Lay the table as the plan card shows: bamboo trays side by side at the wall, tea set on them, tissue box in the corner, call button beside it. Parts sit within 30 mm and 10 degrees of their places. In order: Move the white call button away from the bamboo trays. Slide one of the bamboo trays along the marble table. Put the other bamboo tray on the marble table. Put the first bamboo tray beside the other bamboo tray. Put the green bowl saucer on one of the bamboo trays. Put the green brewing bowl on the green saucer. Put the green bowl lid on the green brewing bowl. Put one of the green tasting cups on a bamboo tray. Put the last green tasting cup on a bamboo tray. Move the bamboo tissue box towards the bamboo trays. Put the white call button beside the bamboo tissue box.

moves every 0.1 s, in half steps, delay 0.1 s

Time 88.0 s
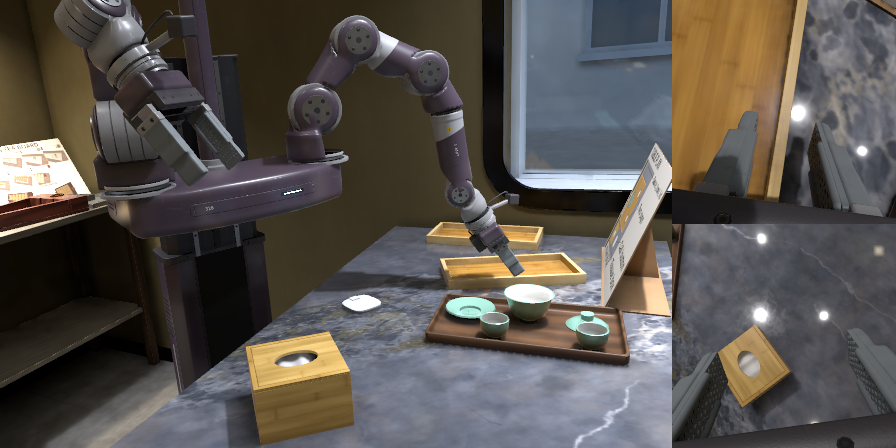C515 R462531414556582486476500403094e413442474 L598623549555583496494500400041e546509549

L504522500
L504520500
L503510499
hold
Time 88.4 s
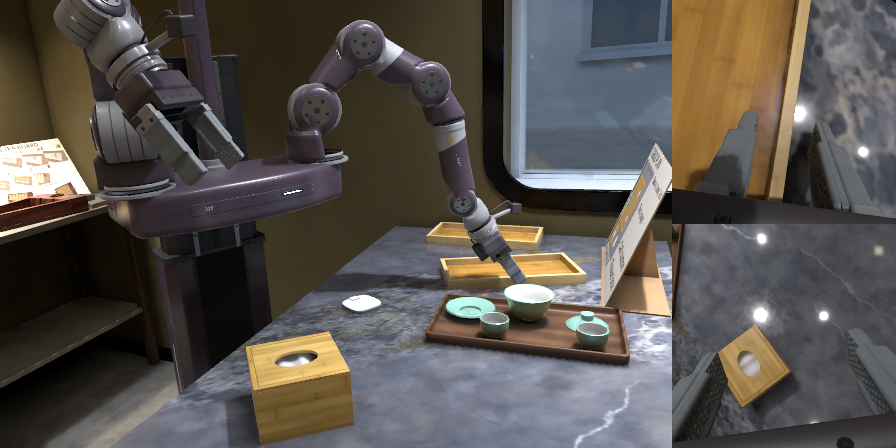C515 R462531414556582486476500403094e413442474 L599628549555583496494500400041e547513549

hold
L498498499500500500460
hold
hold
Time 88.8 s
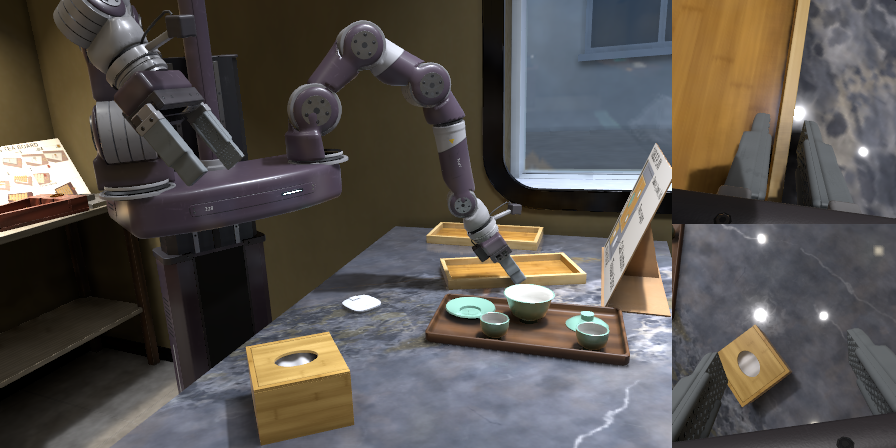C515 R462531413556582486476500403094e413442474 L599628549555583497494500400010e547513548

hold
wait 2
Re503488490 L499482502
L498466503
L495454513501504498500
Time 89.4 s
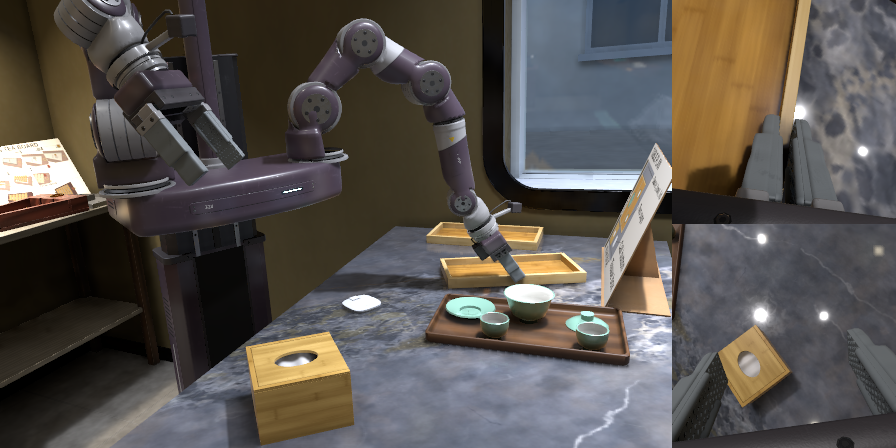C515 R462531414556582486476500403094e413440473 L599624550555584496494499400010e547510549

L482454527501508498500
L470462554501516498500
L457480577500522500500
L453492588502524501500
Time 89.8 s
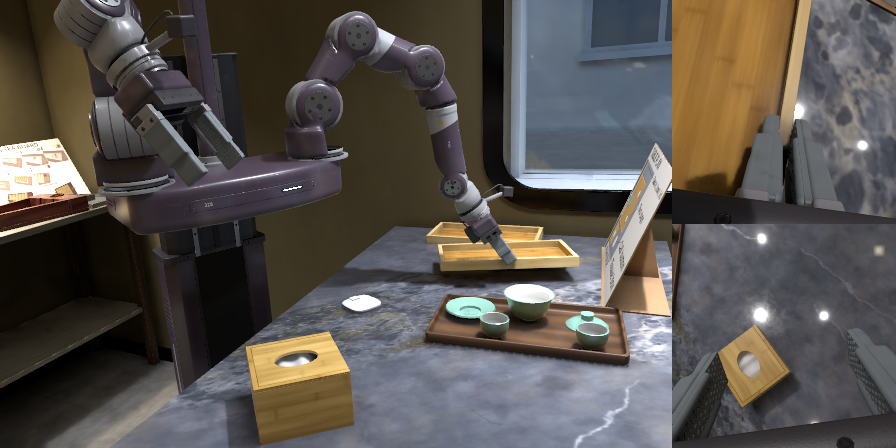C515 R462531413556582486476500403094e413441473 L592618562554583488480499402010e544503560

L452494590502522501500
L453494588503522499500
L453494584503522499500
L458494575503520499500
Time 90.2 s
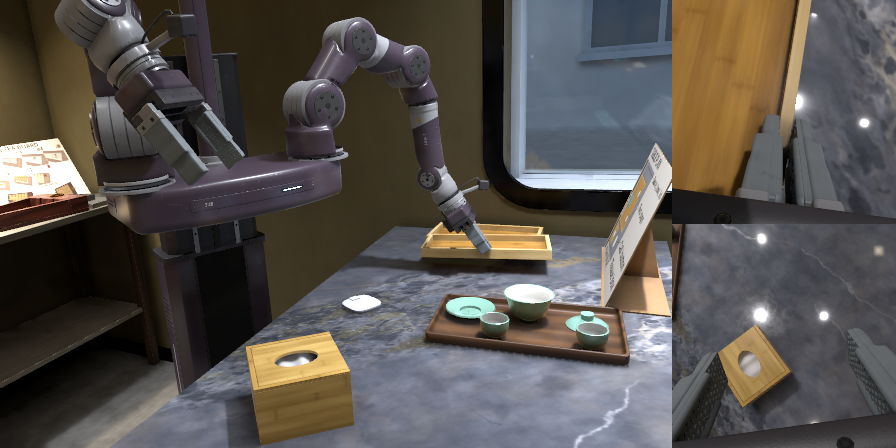C515 R462531414556582486476500403094e413441473 L583617581552583479464499407010e539503579

L464494565502518501500
L474494548502514501500
L482496531503508499500
L490496513
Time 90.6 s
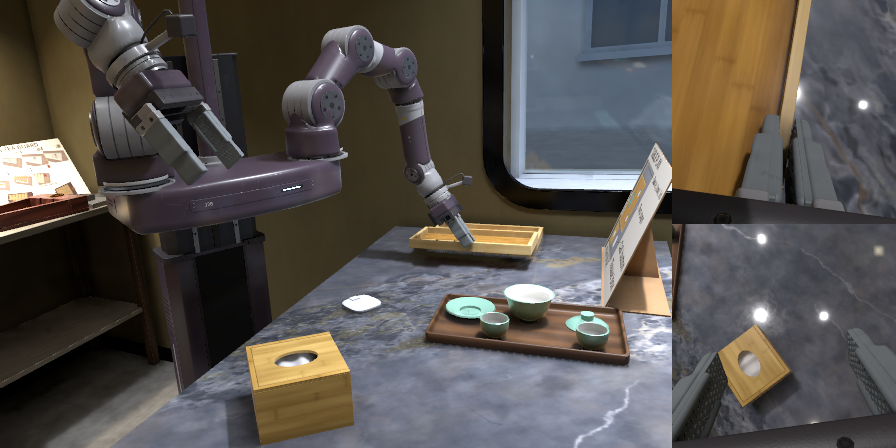C515 R462531414556582486476500403094e413441473 L579617589549583475456499410010e534503588

hold
L500496500
hold
L500498500
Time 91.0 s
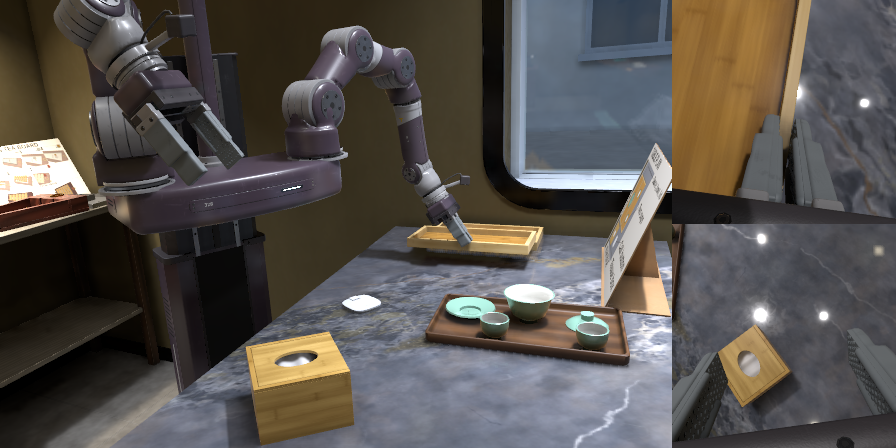C515 R462531414556582486476500403094e413441473 L578617590549583475456499410010e534503589

L499512502
L501526503501502498500
L501532503
L501528503
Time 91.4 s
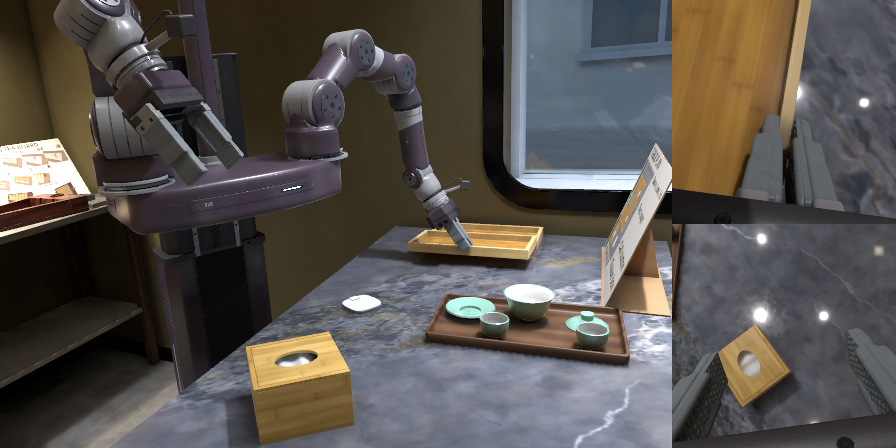C515 R462531414556582486476500403094e413441473 L579622590550583475455499411010e535508590

L499522502
L497516501
L498514499
L498512499
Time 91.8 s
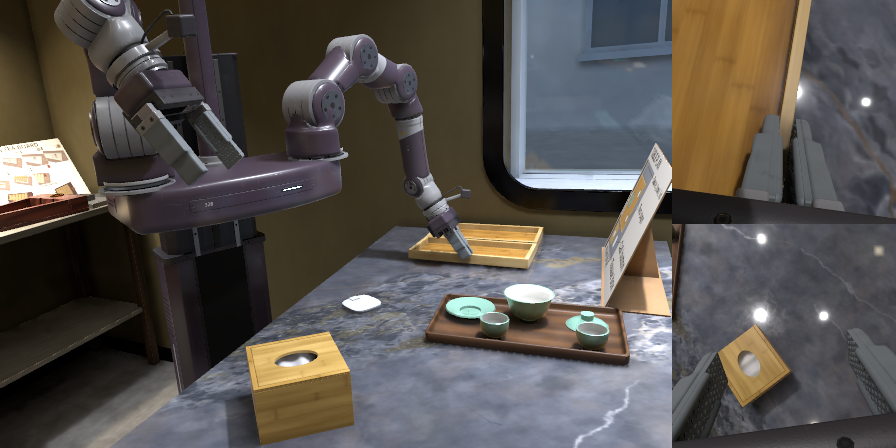C515 R462531414556582486476500403094e413441473 L579627591550583475455500411010e535513590

L498508499
L498504499499500502520
hold
hold
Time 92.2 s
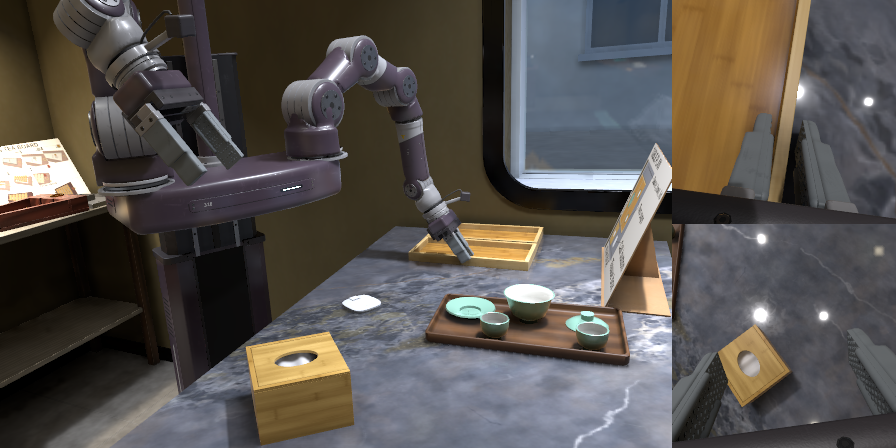C515 R462531414556582486476500403094e413441473 L579628591550583475455500411030e535514590

hold
hold
hold
L493478500
L487460502
